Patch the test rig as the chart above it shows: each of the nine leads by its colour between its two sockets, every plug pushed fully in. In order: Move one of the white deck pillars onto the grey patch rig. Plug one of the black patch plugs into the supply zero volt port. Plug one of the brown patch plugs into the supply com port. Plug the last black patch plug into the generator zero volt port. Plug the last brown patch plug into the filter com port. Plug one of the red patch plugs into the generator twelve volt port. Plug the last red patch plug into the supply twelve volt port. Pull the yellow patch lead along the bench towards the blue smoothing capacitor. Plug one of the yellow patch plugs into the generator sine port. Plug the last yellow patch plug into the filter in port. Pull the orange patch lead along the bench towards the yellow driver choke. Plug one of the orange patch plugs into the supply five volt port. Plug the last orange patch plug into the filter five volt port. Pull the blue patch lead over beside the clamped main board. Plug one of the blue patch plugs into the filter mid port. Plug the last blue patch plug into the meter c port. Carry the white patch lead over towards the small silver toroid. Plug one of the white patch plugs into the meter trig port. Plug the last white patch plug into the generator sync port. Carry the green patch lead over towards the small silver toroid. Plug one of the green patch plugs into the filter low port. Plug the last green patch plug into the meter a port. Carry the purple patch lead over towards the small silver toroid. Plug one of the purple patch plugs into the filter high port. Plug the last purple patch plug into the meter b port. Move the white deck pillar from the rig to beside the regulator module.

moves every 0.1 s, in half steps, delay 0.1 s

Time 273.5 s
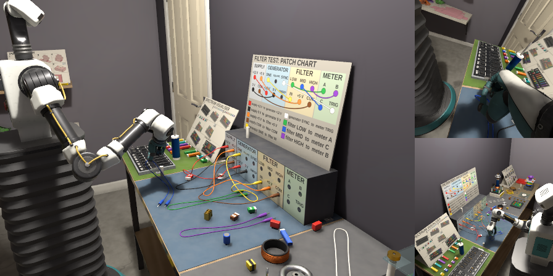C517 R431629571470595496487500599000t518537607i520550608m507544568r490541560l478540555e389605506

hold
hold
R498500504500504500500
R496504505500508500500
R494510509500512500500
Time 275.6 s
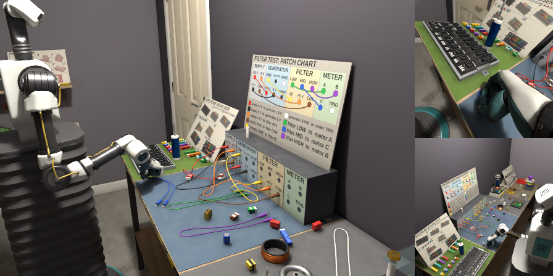C517 R424656582474595518558500581000t518537607i520550608m507544568r490541560l478540555e354618516

R498504504
hold
hold
hold
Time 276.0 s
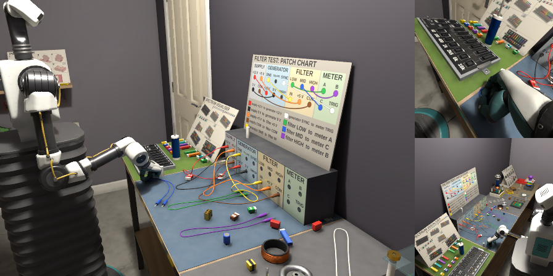C517 R423658583475595519560500580000t518537607i520550608m507544568r490541560l478540555e352618518

hold
hold
Ri500497498
Rt499501499i499501499m500500502r500500502l501500501
Rt500498499i499506499m499500505r500498503l500500503
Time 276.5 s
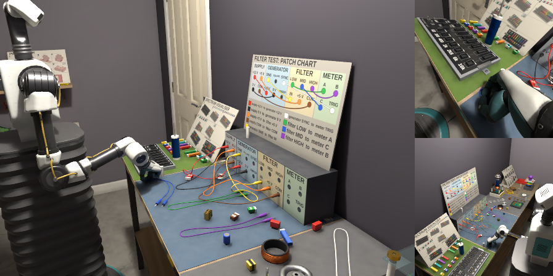C517 R423658583475595519560500580000t518537607i520550608m507544568r490541560l478540555e352618518

Rt500497500i499509500m499500502r500498504
Rt500496500i499508500m500500502l500500503
Ri499505501m500500502r500500502
hold
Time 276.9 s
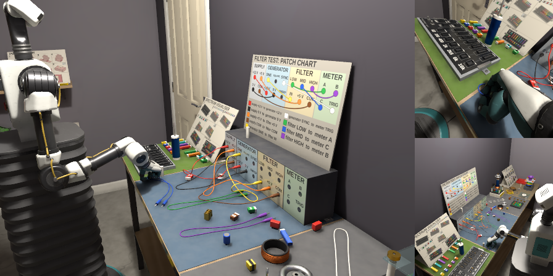C517 R423658583475595519560500580001t518535606i519558608m506544571r490539564l478540558e352618518

Rm500500502r500501501
Rm500500502l501499501
hold
Rr500500501
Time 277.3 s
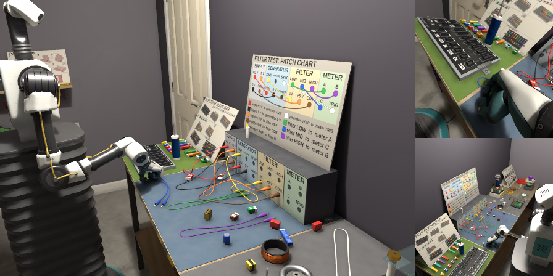C517 R423658583475595519560500580003t518534606i518560608m506543573r490540565l478540559e352618518

R498492501
R498486501
R498478501
R501472502500498500500
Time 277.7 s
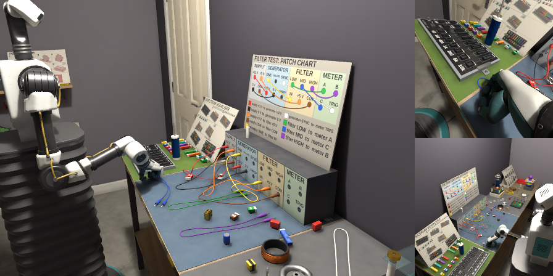C517 R423656583475595519560500580003t518534606i518560608m506543574r490540566l479539560e352618518

R506460501501490502500
R512454496500482503500
R519460489501472504500
R523474483502464506500
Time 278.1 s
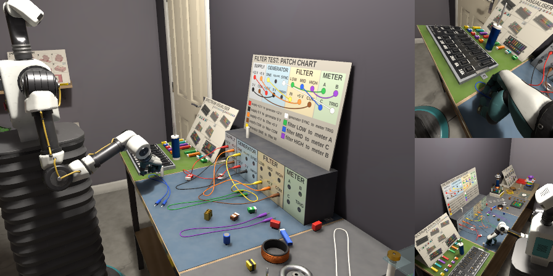C517 R425649582473595517553500585003t518534606i518560608m506543574r490540566l479539560e357618516

R526478478504460505500
R528474477505458504500
R528470477505460504500
R526466478505460506500
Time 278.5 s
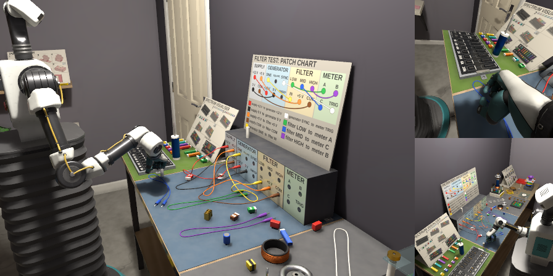C517 R430644577466594510528499596003t518534606i518560608m506543574r490540566l479539560e372613508

R525466479505460506500
R523466478504458505500
R524468475504460505500
R522470476504464505500
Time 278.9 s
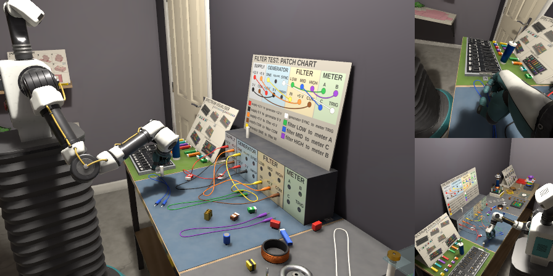C517 R435638572461592503501497600003t518534606i518560608m506543574r490540566l479539560e386607508

R516476481504472505500
R512480486505480504500
hold
R500494497500496500500
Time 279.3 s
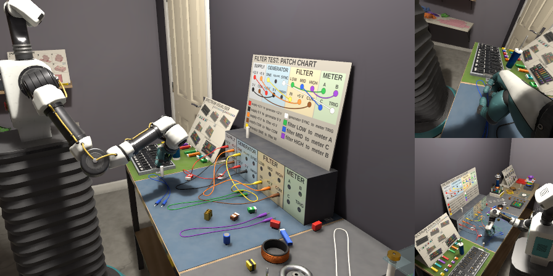C517 R438634568458591499483493598003t518534606i518560608m506543574r490540566l479539560e394603511

hold
R497496502500500500500
hold
hold
B499499501
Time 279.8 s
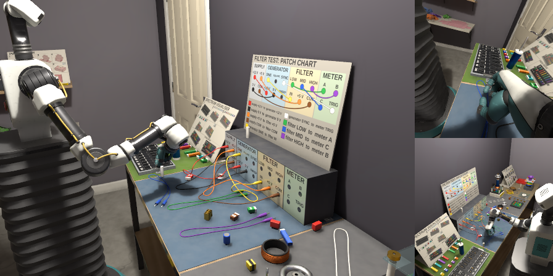C517 R438634568458591499483493598003t518534606i518560608m506543574r490540566l479539560e395603511

B498497504
B496493508
B494489513
B491485517
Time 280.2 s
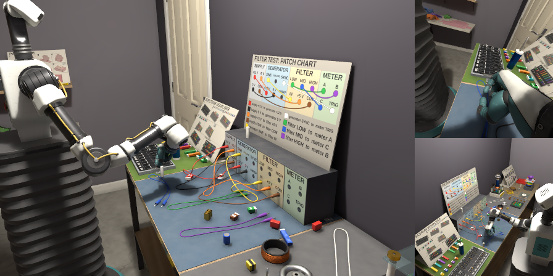C517 R438634569458591498482494598003t518534606i518560608m506543574r490540566l479539560e396603510

B489482521
B488479525
B486476529
B484472533
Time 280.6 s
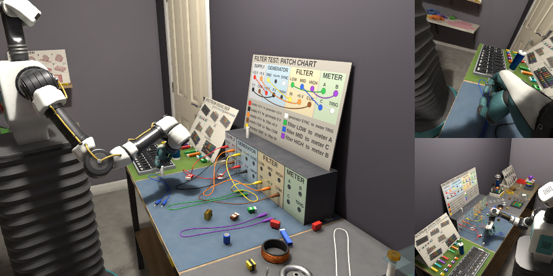C517 R438634566458591496476493597003t518534606i518560608m506543574r490540566l479539560e400603506

B483470535
B482467539
B480465541
B479463543
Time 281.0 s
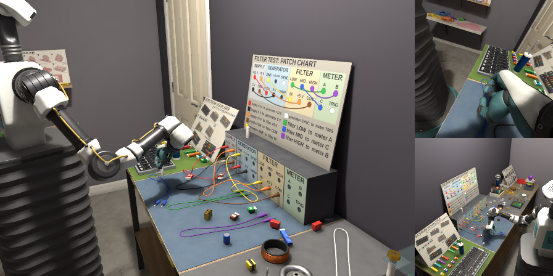C517 R439634564459591491466493594003t518534606i518560608m506543574r490540566l479539560e407603500

B478461546
B478460547
B477459548
B478459549
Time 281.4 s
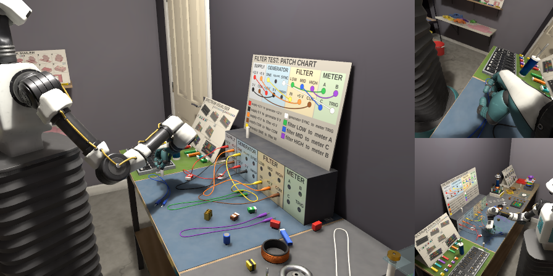C517 R440634561461591486454493588003t518534606i518560608m506543574r490540566l479539560e416603493

B477458550
B477458550
B477458549
B477459548
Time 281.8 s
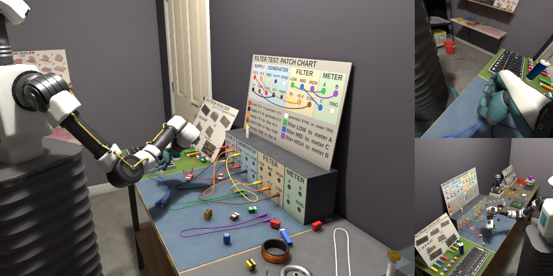C517 R442634558463591481442493581003t518534606i518560608m506543574r490540566l479539560e428603488

B478460546
B478461546
R498498501 B479463544
B481466541
